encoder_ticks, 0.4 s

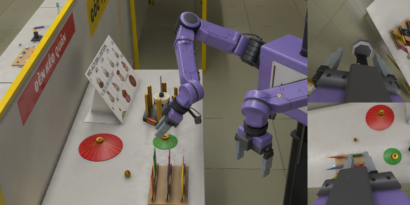R joints 125 46 48 116 -86 -89 134, 546 -266 205, 47 -36 -81, -61 -79 0, 34. L joints 145 26 38 90 -14 -90 62, 527 183 327, 0 0 -100, 0 -100 0, 94. Torso joints 814. Base. Camera 1362 890 1239, -48 -69 -54, -80 59 -5
3472,2573,2591,3369,1073,1040,3574,34,3694,2340,2477,3075,1889,1020,2748,94,814,0,0,2048

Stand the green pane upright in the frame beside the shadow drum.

3475,2581,2588,3376,1069,1040,3573,34,3696,2336,2479,3075,1890,1019,2751,94,814,6,0,2123
